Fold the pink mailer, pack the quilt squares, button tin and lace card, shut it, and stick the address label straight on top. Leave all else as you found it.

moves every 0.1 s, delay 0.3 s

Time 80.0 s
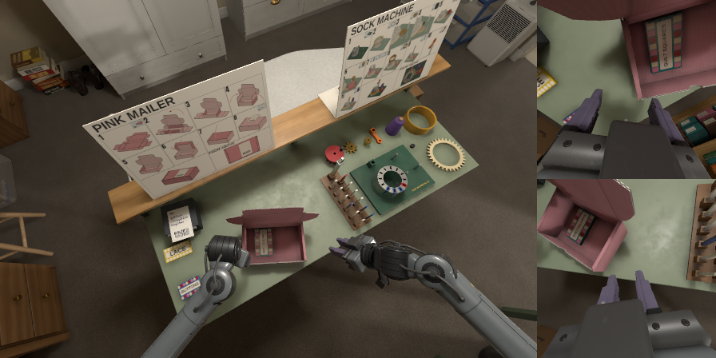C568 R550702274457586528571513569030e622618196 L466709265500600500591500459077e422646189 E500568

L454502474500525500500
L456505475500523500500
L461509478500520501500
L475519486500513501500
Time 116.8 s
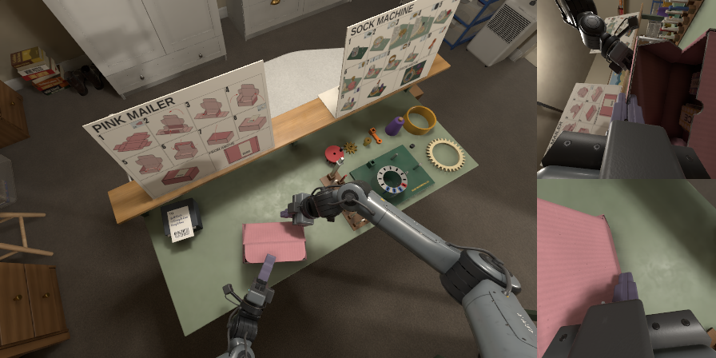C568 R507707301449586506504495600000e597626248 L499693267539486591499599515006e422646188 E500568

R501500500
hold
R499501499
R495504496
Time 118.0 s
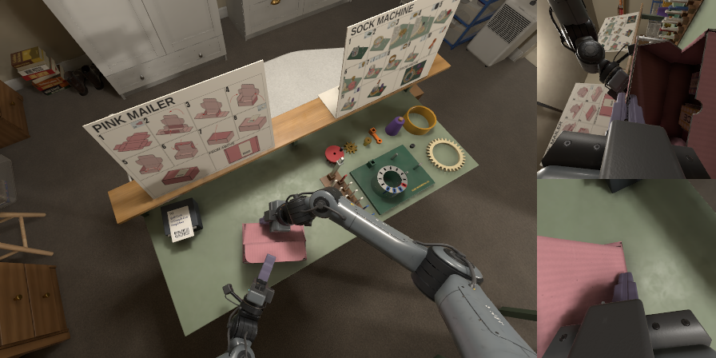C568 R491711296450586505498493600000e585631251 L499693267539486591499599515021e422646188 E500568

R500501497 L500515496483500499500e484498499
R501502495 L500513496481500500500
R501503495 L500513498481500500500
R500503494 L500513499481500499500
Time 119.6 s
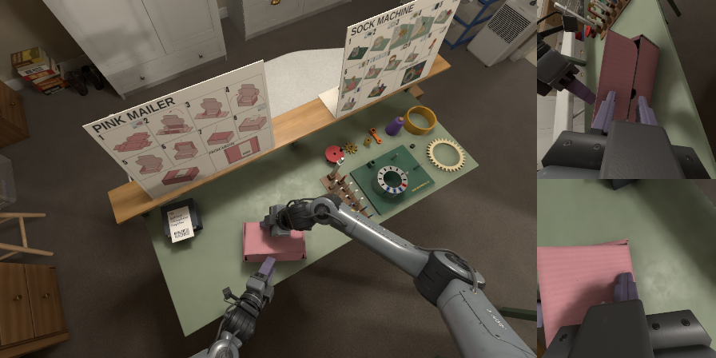C568 R492713294449586507499492600000e586632248 L499713262540556573502579439036e407642187 E500568

R500508491 L499515497
L499515498496500500500
R501509490 L498513498495500500500
R501508491 L497506494
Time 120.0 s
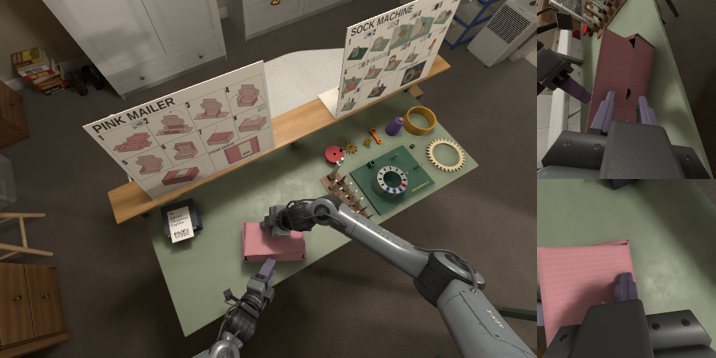C568 R491713294449586507499491600000e586632248 L499715261540556572503578438037e408642187 E500568

R501506490 L495501489497500501500
R503500488 L494495483
R505493484 L493490480
R509488474e519496491 L494489479
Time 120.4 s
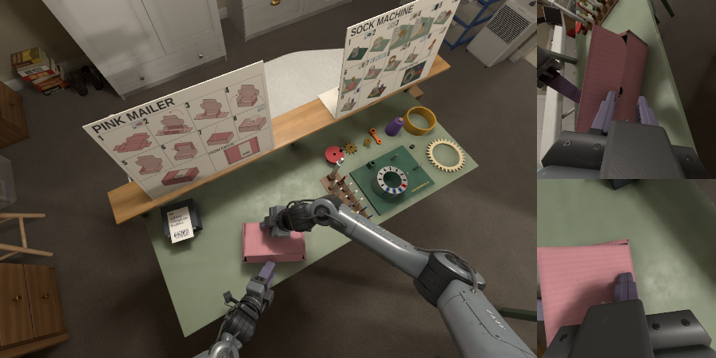C568 R491713294449586507499492600000e586632248 L498717259540559570502576435035e408642186 E500568

R512486465 L494491480
R512489462 L496493484
R510494464 L497495487
R506498477 L498496494
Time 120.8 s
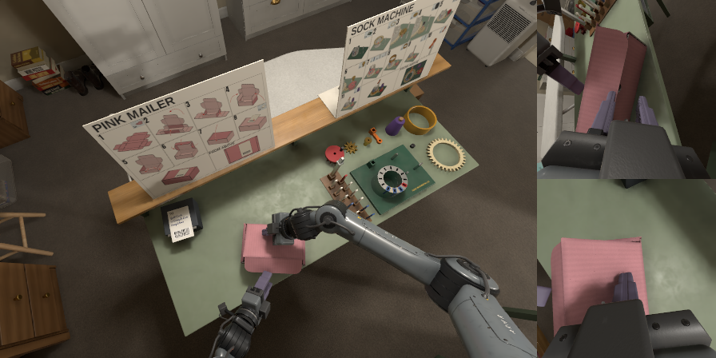C568 R494709285450586505498493600000e591631245 L495713250540560569502575434036e404639182 E500568

R502500492
hold
hold
hold
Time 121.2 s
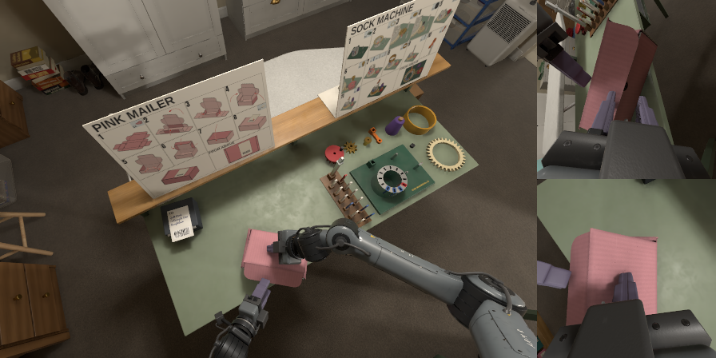C568 R498706273450586505498493600000e600630238 L494711245540560570502575434036e401637179 E500568

hold
hold
L501501501
hold
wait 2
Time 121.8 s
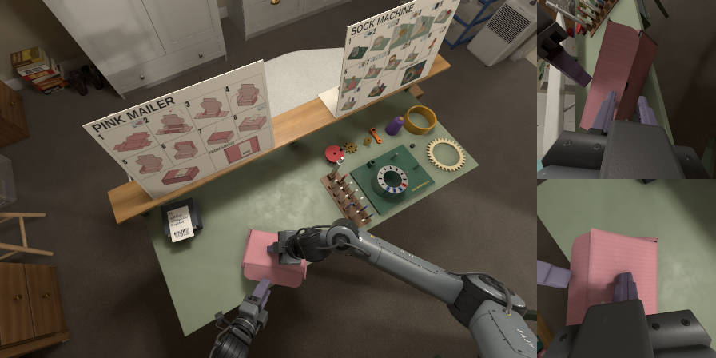C568 R498706273450586505498493600000e600630238 L494711246540560570502575434036e402637179 E500568

L501499503507506499500
L503497506515512499500
L502497508517514499500
R500500500500501500500 L503497507516513499500
R499496504500506500500 L502498506511508499500
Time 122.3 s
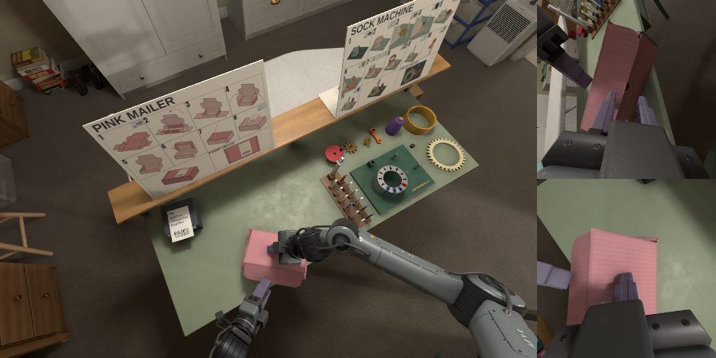C568 R498706273450586505498493600000e600630238 L495711246543556571500578438036e401637180 E500568

R499493509500511500500 L501500504505503499500
R497500519500514500500 L501500502
R496509527500513500500 L501499501
R495511519500508500500 L500499502
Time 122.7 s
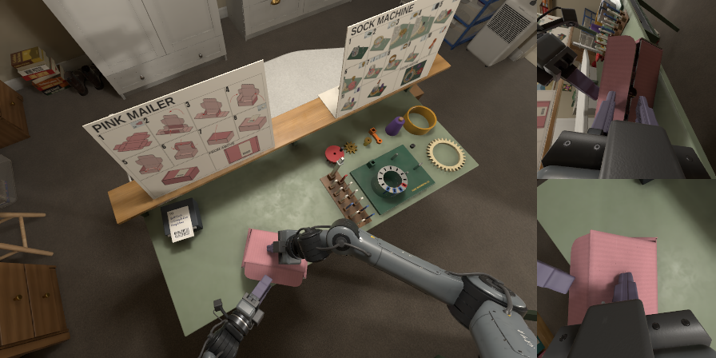C568 R498706274450586507502493600000e600630237 L496710249556539573492590457036e398638186 E500568

R497510507 L500500503
R499507500 L501501504499500500500
R500504499 L501502505497500501500
R500502499 L501503507496500501500
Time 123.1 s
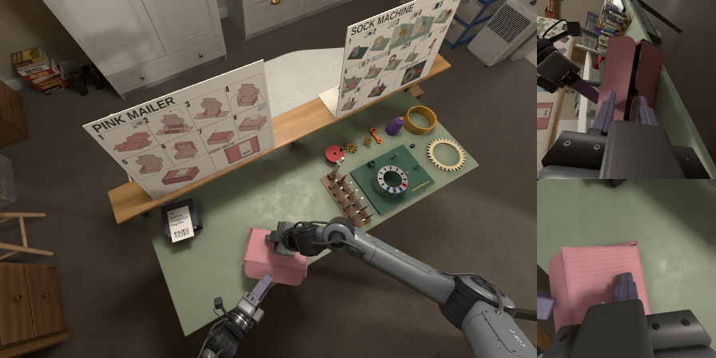C568 R496708282452586515519494598000e596632237 L496710250557538573492591459036e398638187 E500568

L501504507494500501500
R500503498 L501503507493500501500
L501501507493500501500
R500503498 L501500507494500501500
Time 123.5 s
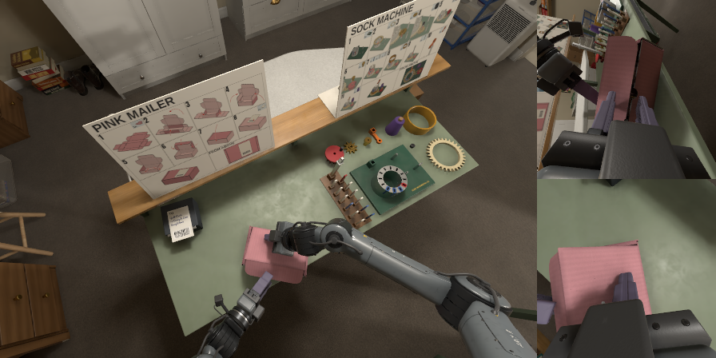C568 R496710283452586516520493598000e596633237 L496711252556542571492588454036e397638188 E500568

L501500507494500502500e497500509
R500504497 L501500505494499501500
L500500505496499501500
L500500503498500501500
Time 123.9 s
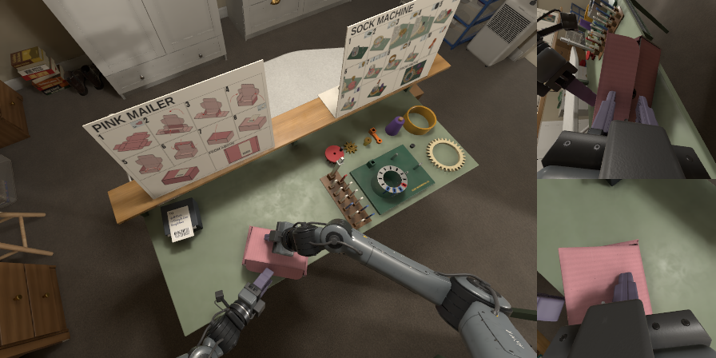C568 R496710283452586516520493598000e596633237 L497711254556549567490584446035e396638190 E500568

hold
hold
R501500500 L500498498501499499500
R502498504 L499496492502499499500
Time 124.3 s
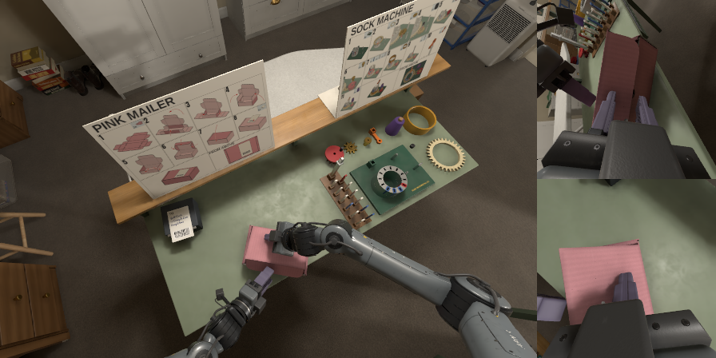C568 R496710283452586517520492598000e596633237 L497712254555555563489580441035e395638192 E500568

R503499508 L499493490502500500500
R502500511 L499491492502500500500
R501502509 L499493494502500499500
R501504506 L499498494502500499500
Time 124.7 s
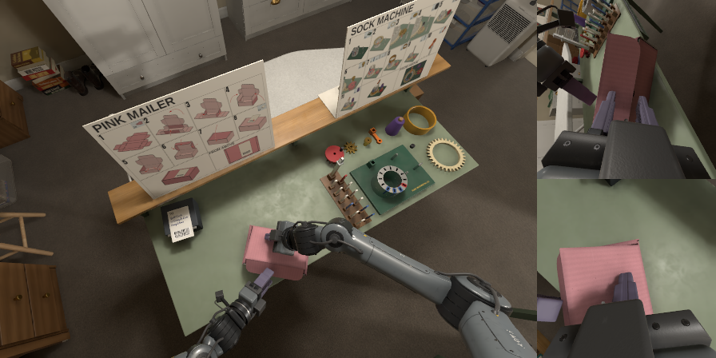C568 R496710283452586516520493598000e596633237 L497711252555554564490581442036e395637190 E500568

L500500496502500500500
R500500501
R500500501
hold
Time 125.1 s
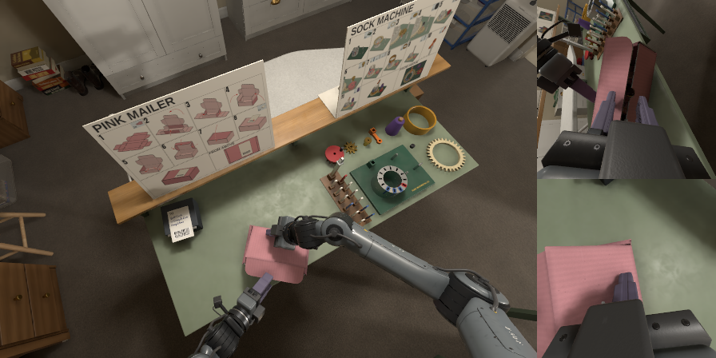C568 R497711287452586516520493598000e595633239 L496708249555551566490583445036e394636188 E500568

L500501500
R500501499 L500504499
R500502498 L500507499
L500509501
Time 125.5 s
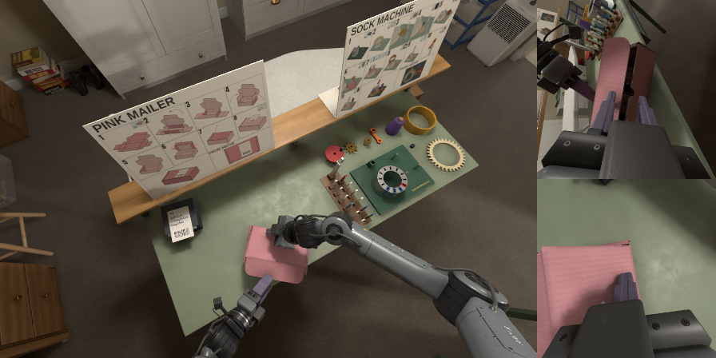C568 R497711288452586516520493598000e594633239 L496708249555551566490583445036e394636188 E500568

R500501499 L501509505
R500501499 L501509508
L501509508
R500501499 L501508509
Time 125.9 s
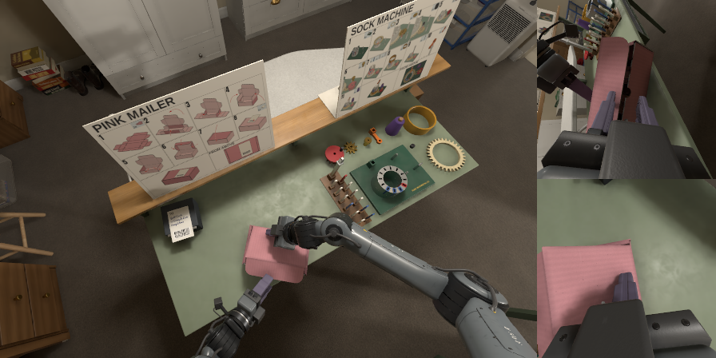C568 R497711287452586516520493598000e594633239 L496711249555551566490583445036e396637188 E500568

R500502499 L501507510
L502505510
L501503509
L501502508
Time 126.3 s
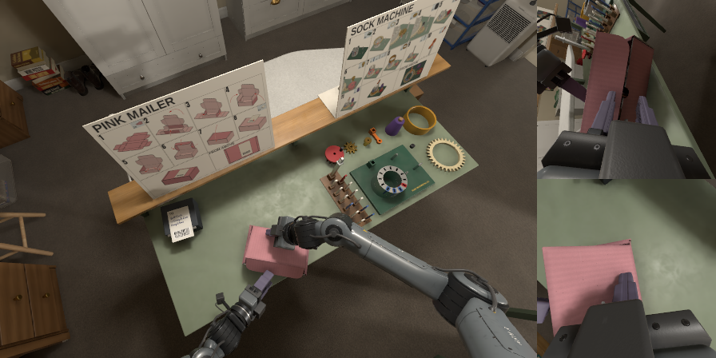C568 R497711287452586516520493598000e594633239 L497715253555550566490583445036e398639190 E500568

L501501507
L501501505
hold
hold
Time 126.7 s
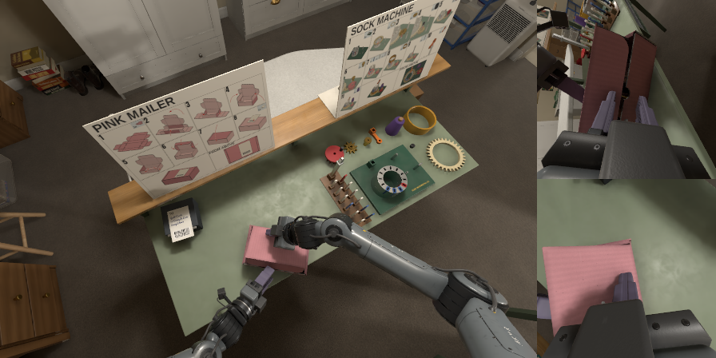C568 R497712287452586516520493598000e594633239 L497716255555550566490583445036e399639192 E500568

R500502498 L500503501
R500504497 L500506500
R500504497 L500508499
R500504497 L500507499
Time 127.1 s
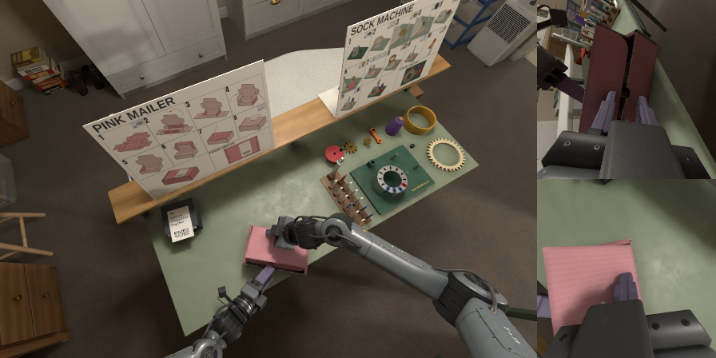C568 R497712287452586516520493598000e595633239 L498716256555550566490583445036e399640192 E500568

R500505497 L500504499
R499505496 L499501498
R499506496 L497498495
R499506496 L495495491
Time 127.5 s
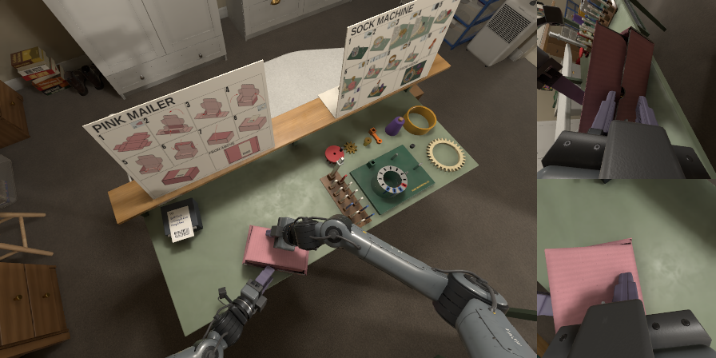C568 R497712287452586516520493598000e594633238 L497719255555550566490583445035e400640192 E500568

R499507495 L491493484
R499508495 L489492476
R499510495 L486490472
R499508496 L483488472500499500497
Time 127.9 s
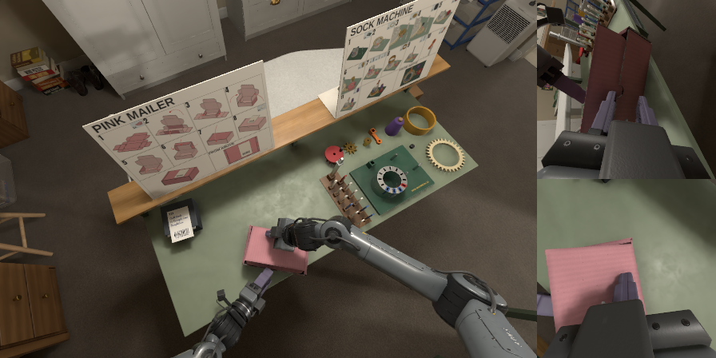C568 R497713286452586516520493598000e594633238 L496719253555550567490583445036e399639190 E500568

R499507496 L468487483503495500500
R499507496 L455487496505491501500
R499508496 L449487502506489501500
R499507496 L448486503507489501497e483484492
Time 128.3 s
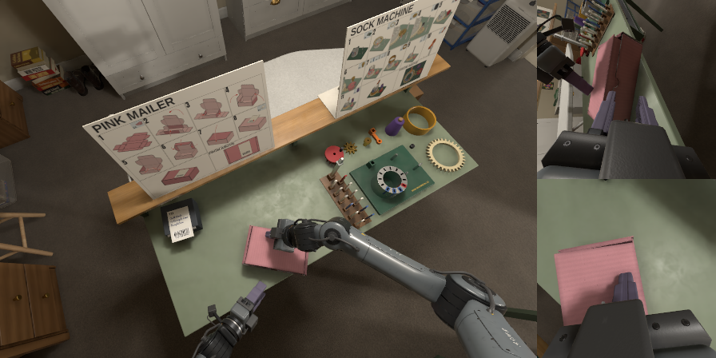C568 R497714286452586516520493598000e594634237 L488713241554550567491583445036e390632183 E500568

R499507496 L448487502507489501500
L448486503507489501500
R500507496 L448486502507489501500
L448486502507488501497
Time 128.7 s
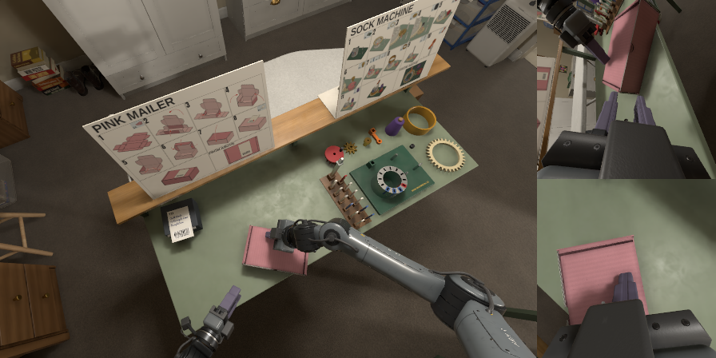C568 R497715286452586516520493598000e594634237 L466707242541544580498588452030e382625179 E500568

L449487502507488501500
L450487502507489501500
L453490504507490501500
L458495508508491501500
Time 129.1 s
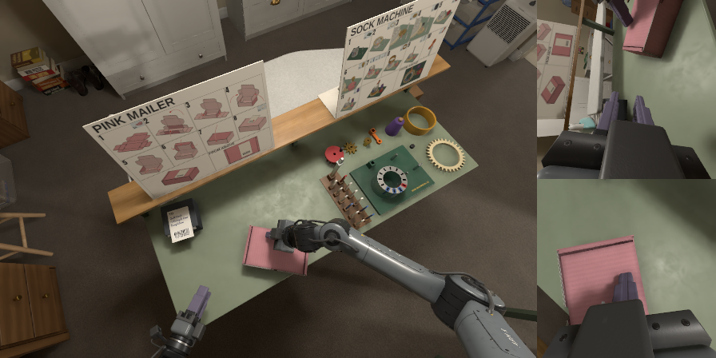C568 R497715286452586516520493598000e594634237 L445702244528537589503592461027e378619176 E500568

L469503515509492502500
L480512521510494503500
L492521528511497503500e530533510
L498527533511499504500
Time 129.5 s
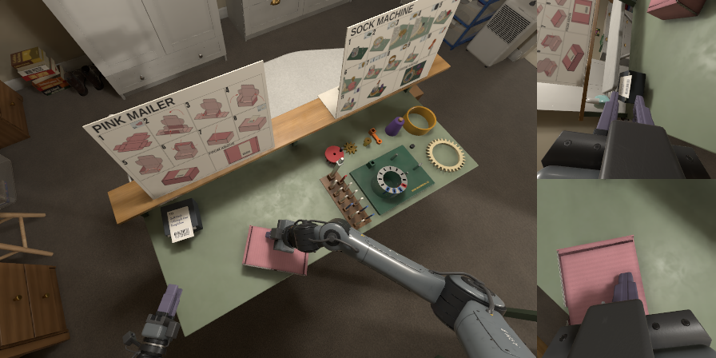C568 R497715286452586516520492598000e594634237 L423698247513525596507596474027e378618173 E500568

L502529536511500504500
L503528535510500503500
L503520533506499502500
L502511529502499501500
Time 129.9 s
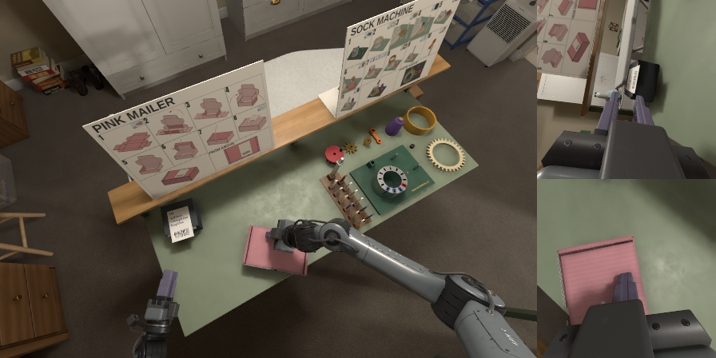C568 R497715286452586516520493598000e594634237 L420707261508508599503600492027e395634179 E500568

L499505517500500501500
hold
hold
hold
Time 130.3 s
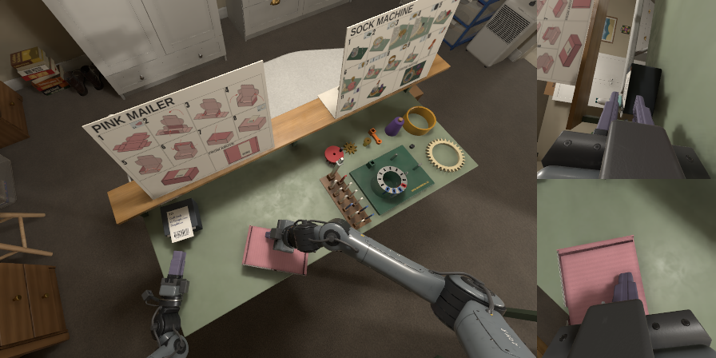C568 R497715286452586516520493598000e594634237 L421714274508500600501600500027e406642187 E500568

hold
hold
L499500498
L499500497
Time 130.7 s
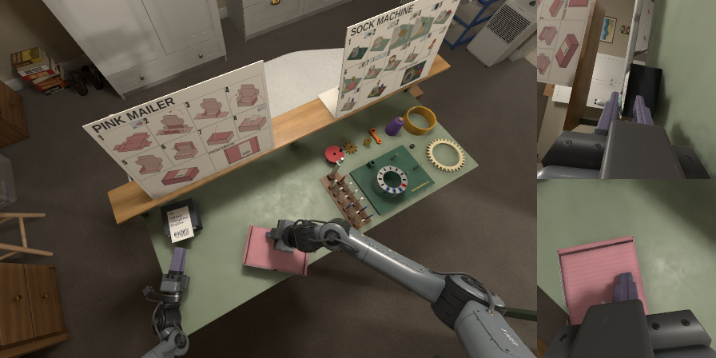C568 R497715286452586516520493598000e594634237 L421715275508500600500600500027e406642188 E500568

hold
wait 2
R497506501 L500500509500500500497
R495505506 L501500519
R491504513 L501500525
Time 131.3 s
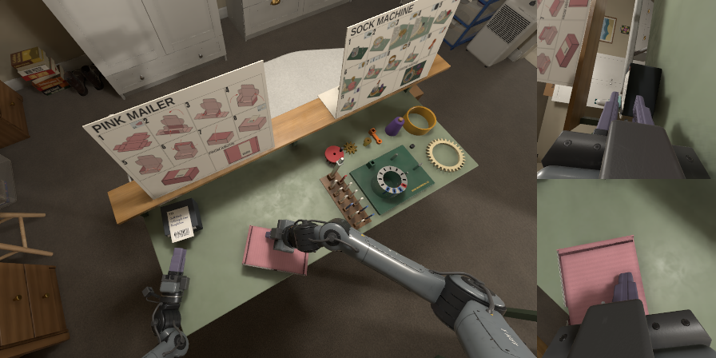C568 R497715286452586516520493598000e594634237 L421715275508500600500600500027e406642188 E500568

R491504516 L500500522
R492504515500500500500 L501500513500500500477
R494504513 L500500504
R496504508
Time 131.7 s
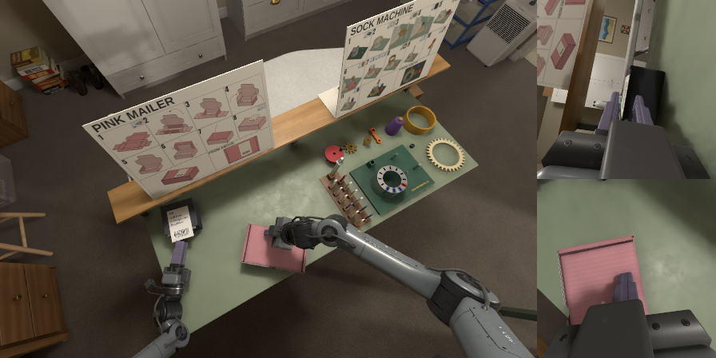C568 R495715288452586515519493598000e591634240 L421715282508500600500600500024e406643192 E500568

L499501500499500500500
hold
hold
R502492500 L498490496497500499500
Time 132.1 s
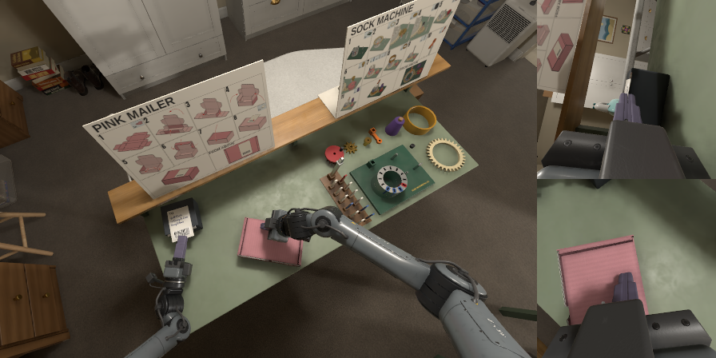C568 R492715293452586515519494598000e587634243 L422714285508499600500600501000e406643194 E500568

R507481499 L499479491494500498500
R518480495499500499500 L503472481493502498500
R535488489498499498500e530487495 L513472478495505498500
R545492487498499498500 L531482484498511499500
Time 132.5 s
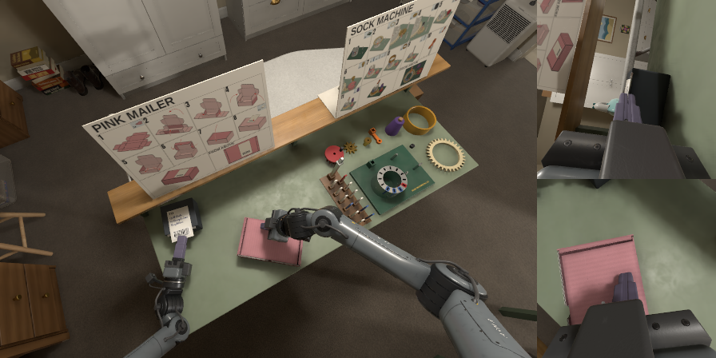C568 R493714293452587515519494598000e588634243 L422712285508501600501600499000e402641192 E500568

R549493485498500497500 L549494492500517500500
R550494484498500497500 L557499496501520500500
R546495486498499497500 L557501495500521500500e497502520
R528498492 L557502495501519500500
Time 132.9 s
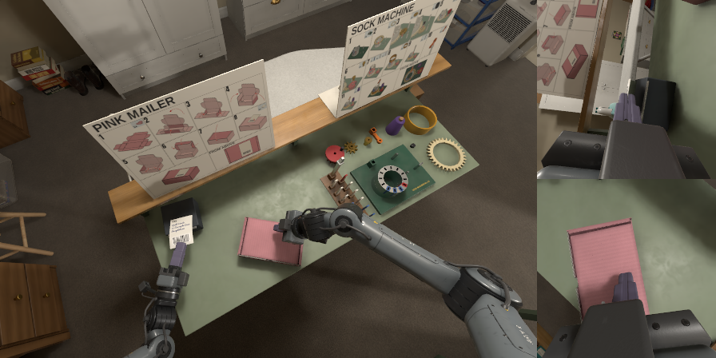C568 R506707289454588513519495598000e600629240 L428702277516509598502600491000e386631187 E500568

L556503495502515500500
L555505494502510499500
L553506495502506499500
L553506496503503500500
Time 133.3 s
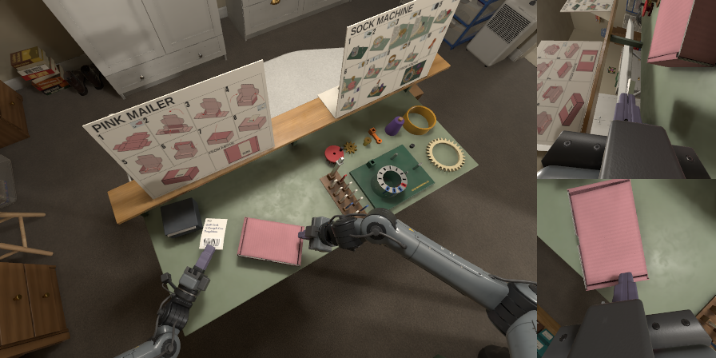C568 R525705283458590511518496598000e613622234 L454702275544508589499600492000e386633194 E500568

L553507495503501500500
L552507495503500499500
L548507496503500499500
L529504498
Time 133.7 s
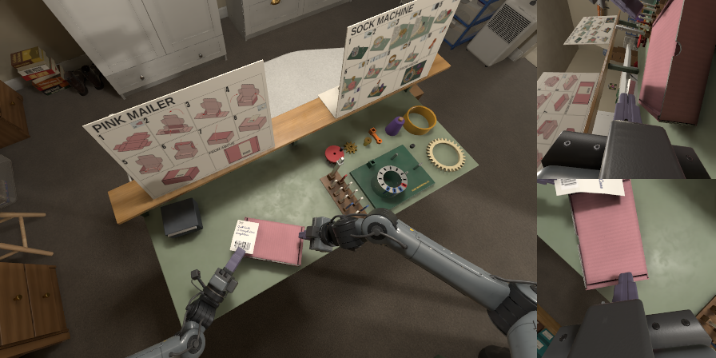C568 R524705283457590511518497598000e613622234 L478704272553504584499600496000e398640197 E500568

R500500500 L509501499
hold
hold
hold
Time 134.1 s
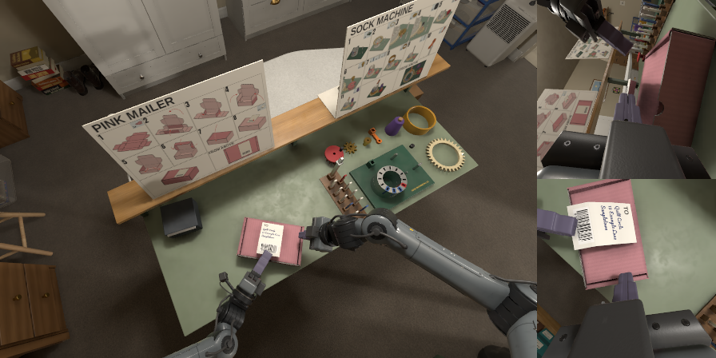C568 R525705283458590511518497598000e613622234 L497707271553500585501600500000e415646196 E500568

hold
L500500501
L500500502
hold
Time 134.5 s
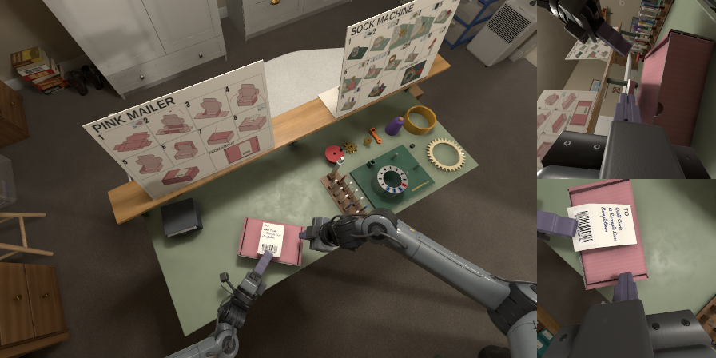C568 R525705283457590511518497598000e613622234 L497707270553500585500600500000e415646196 E500568

hold
hold
R483501505499500498500 L500505499498500501500
R466502511498500495500 L501510498496500501500
R457502514498500494500 L499511499495500501500
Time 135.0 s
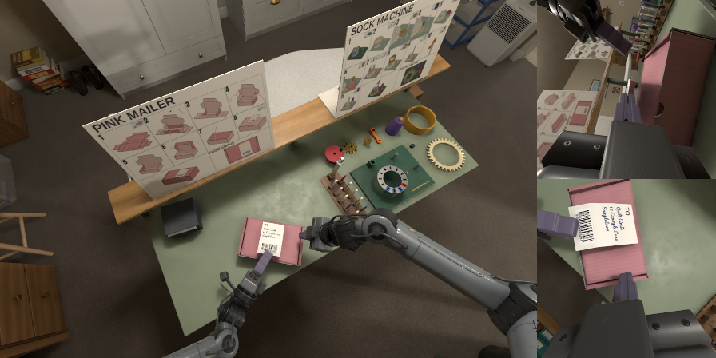C568 R525705283457590511518497598000e613622234 L497707271553500585500600500000e415646197 E500568

R460502513498500494500 L500510499494500501500
R464504511497500494500 L501509499
R468507510498499495500 L500507499
R480515506499499497500
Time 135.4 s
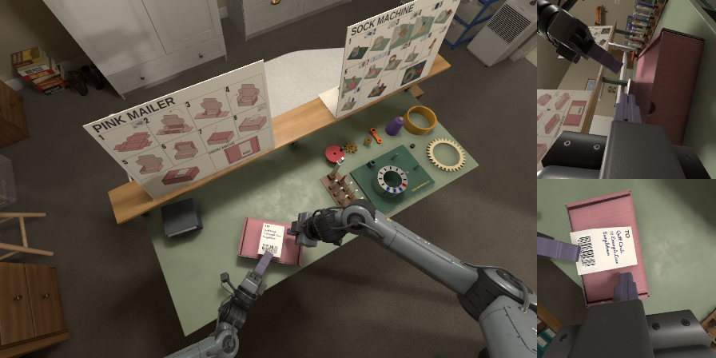C568 R510706288464593508518498598000e596628245 L497711270553506584499600493000e415646196 E500568

R492522502
R498519500
R499512500 L501500500
R500508500
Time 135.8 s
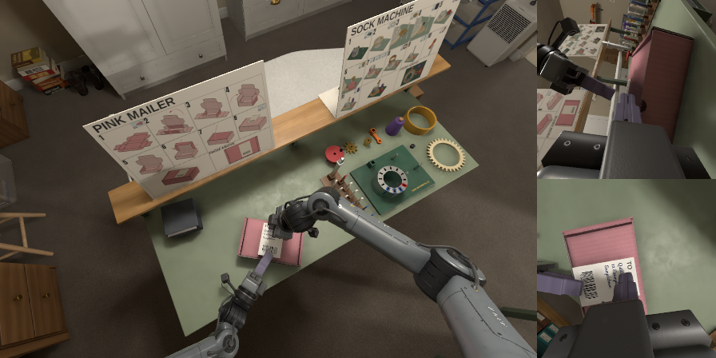C568 R499710291469595505517500599000e585631250 L497713270553508584498600491000e417646196 E500568

R501506500
hold
hold
L500500500
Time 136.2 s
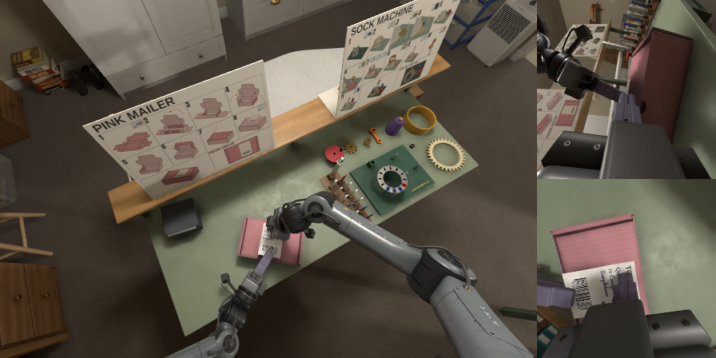C568 R498716292469595505517500599000e583632250 L497713270553508584498600491000e417646196 E500568

L500500500500500500510
L500498500499500500509
L500497500498500500500
hold
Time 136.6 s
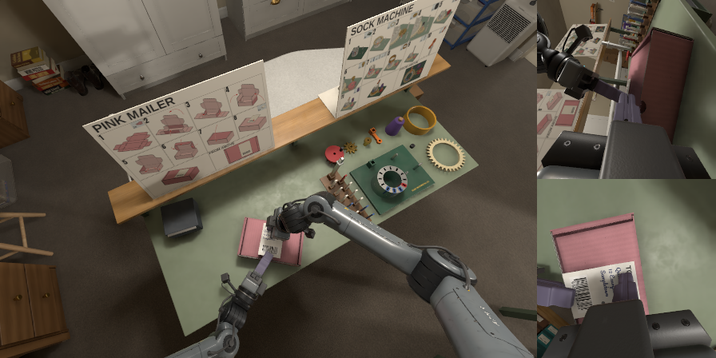C568 R498716292469595505517500599000e583632250 L497713270553508584498600491000e417646196 E500568

L499499498
L496498493
L491498486
L487497480
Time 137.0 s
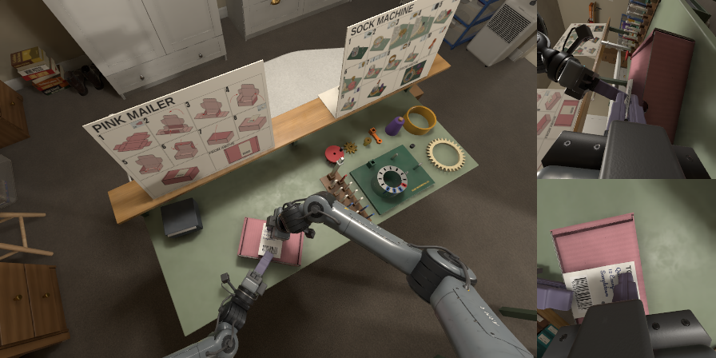C568 R498716292469595505517500599000e583632250 L497713270553510584498599490009e415646196 E500568

R501504500 L485493475
R501499500 L482489471e478491487
R500493496 L480486470500500500540e476489488
R497492483 L482485477500500500540
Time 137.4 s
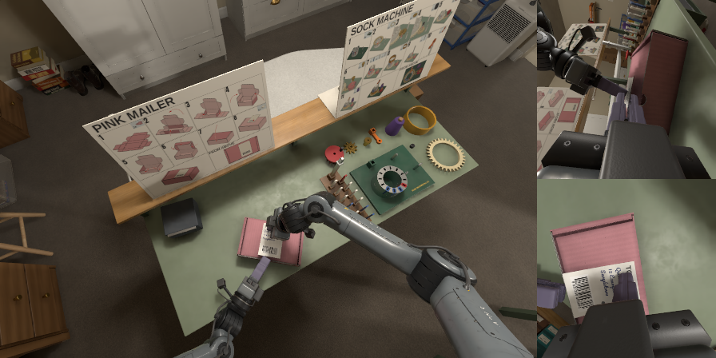C568 R498716292469595505517500599000e583632250 L494712265553510584498599489009e411644193 E500568

R495497471 L484486484501500500540
R496503477 L485487486501500500540
R499507491 L484487486500500500540
R500508500 L484487488500499500540
